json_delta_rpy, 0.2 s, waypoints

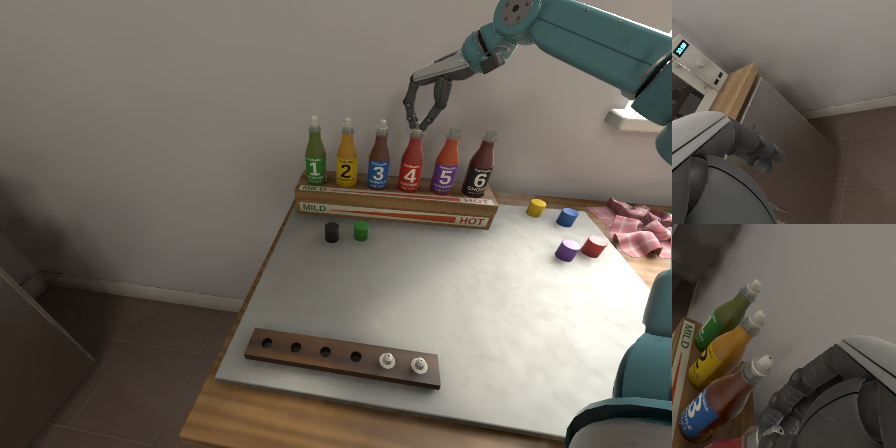R 576 -529 236, 12 3 -99, 96 26 12, 3, tips 14 37 124, 24 54 125, 6 57 125. L 400 399 323, 0 0 -100, -100 0 0, 96, tips 15 12 123, 21 -106 124, 4 -106 125. Base. Head -36 39. Camera 191 -48 448, 64 -45 -62, -58 -81 0

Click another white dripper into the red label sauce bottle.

{"right": {"position": {"x": -0.2, "y": -1.4, "z": -19.1}, "rotation": {"roll": 0.2, "pitch": 1.3, "yaw": 0.0}, "grip": 0.00, "thumb": {"thumb_x": 1.3, "thumb_y": 9.3, "thumb_z": -2.6}, "index": {"index_x": -0.8, "index_y": -3.3, "index_z": -1.3}, "middle": {"middle_x": -0.1, "middle_y": -5.5, "middle_z": -1.7}}, "left": {"position": {"x": 2.2, "y": -1.5, "z": 0.0}, "rotation": {"roll": 0.1, "pitch": 0.1, "yaw": 0.0}}, "base": {"forward": -0.2, "left": 0.2, "turn_left": 0.0}}
